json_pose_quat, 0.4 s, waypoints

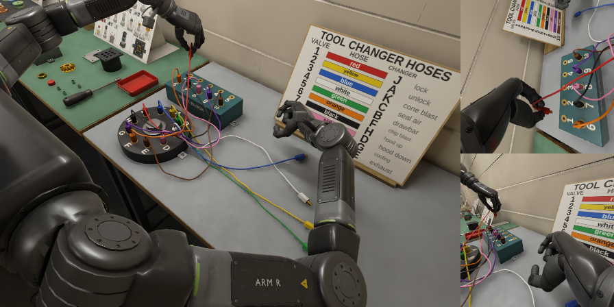R 574 -112 113, -9 73 -68, 86 40 31, 15, tips 17 26 107, 17 68 107, 6 43 75, -10 40 66, -22 39 60. L 632 265 192, 24 19 -95, -60 80 1, 5, tips 15 -33 124, 24 -52 125, 7 -54 125, -10 -43 56, -22 -42 51. Base. Camera 17 -406 645, 53 43 -73, 64 -77 0
{"right": {"position": [0.574, -0.112, 0.113], "rotation": [0.234, -0.443, -0.803, -0.323], "gripper": 0.015, "thumb": [0.017, 0.026, 0.107], "index": [0.017, 0.068, 0.107], "middle": [0.006, 0.043, 0.075], "ring": [-0.010, 0.040, 0.066], "little": [-0.022, 0.039, 0.060]}, "left": {"position": [0.632, 0.265, 0.192], "rotation": [0.146, -0.315, 0.936, 0.053], "gripper": 0.005, "thumb": [0.015, -0.033, 0.124], "index": [0.024, -0.052, 0.125], "middle": [0.007, -0.054, 0.125], "ring": [-0.010, -0.043, 0.056], "little": [-0.022, -0.042, 0.051]}, "base": [0.000, 0.000, 0.000]}

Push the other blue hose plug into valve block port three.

{"right": {"position": [0.585, -0.141, 0.098], "rotation": [0.159, -0.376, -0.885, -0.222], "index": [0.017, 0.069, 0.108], "ring": [-0.010, 0.040, 0.067], "little": [-0.021, 0.039, 0.059]}, "left": {"position": [0.640, 0.293, 0.142], "rotation": [0.141, -0.364, 0.918, 0.064], "gripper": 0.000, "thumb": [0.016, -0.050, 0.119], "index": [0.022, -0.043, 0.122], "middle": [0.006, -0.045, 0.121], "ring": [-0.010, -0.042, 0.056], "little": [-0.021, -0.041, 0.052]}}
